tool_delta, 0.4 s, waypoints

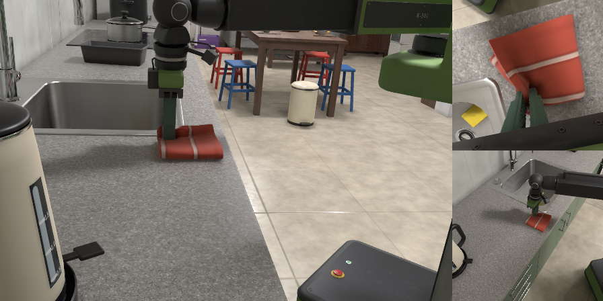R -102 323 925, -1 100 8, 14 8 -99, 9. Camera 1261, 2 36 93, 100 -6 0

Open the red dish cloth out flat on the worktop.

R500499476500500500497
